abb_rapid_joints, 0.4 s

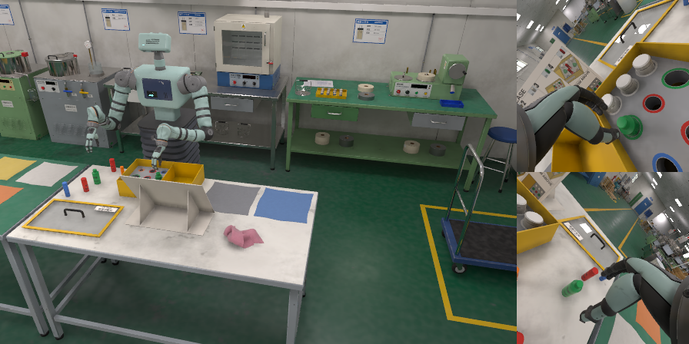R joints 15 16 1 120 54 -117 48, 445 -254 208, -1 0 -100, 100 5 -1, 71, tips 13 0 105, 18 81 106, 3 86 105. L joints 20 21 -28 110 38 -101 68, 455 138 142, 0 0 -100, -100 4 0, 38, tips 13 -14 105, 18 -65 105, 3 -64 105. Torso joints 370. Base. Camera 2229 1109 1232, -85 -18 -50, -22 98 1
T_ROB_R: MoveAbsJ [14.8,16.2,0.7,120.1,53.9,-117.2,48.0], vmax, fine, tool0;
T_ROB_R: g_MoveTo 71.4;
T_ROB_R: Set_thumb [12.9,-0.5,105.3];
T_ROB_R: Set_index [17.7,81.5,106.0];
T_ROB_R: Set_middle [3.4,85.6,105.2];
T_ROB_L: MoveAbsJ [20.1,20.9,-28.1,109.9,38.3,-101.0,67.6], vmax, fine, tool0;
T_ROB_L: g_MoveTo 37.5;
T_ROB_L: Set_thumb [12.9,-14.3,104.6];
T_ROB_L: Set_index [18.1,-64.6,104.9];
T_ROB_L: Set_middle [3.4,-64.2,104.9];
Set_torso [370.4];
Set_base [0.0,0.0,0.0];

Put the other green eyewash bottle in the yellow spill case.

T_ROB_R: MoveAbsJ [15.9,16.9,-2.2,113.2,49.3,-107.4,42.6], vmax, fine, tool0;
T_ROB_R: g_MoveTo 62.2;
T_ROB_R: Set_thumb [12.9,3.0,104.9];
T_ROB_R: Set_index [17.7,75.8,105.5];
T_ROB_R: Set_middle [3.5,77.2,105.2];
T_ROB_L: MoveAbsJ [16.8,25.3,-22.7,117.8,45.4,-106.2,67.0], vmax, fine, tool0;
T_ROB_L: g_MoveTo 45.5;
T_ROB_L: Set_thumb [12.9,-10.6,104.6];
T_ROB_L: Set_index [18.1,-67.7,104.9];
T_ROB_L: Set_middle [3.4,-67.7,104.9];
Set_base [0.2,-0.1,0.0];
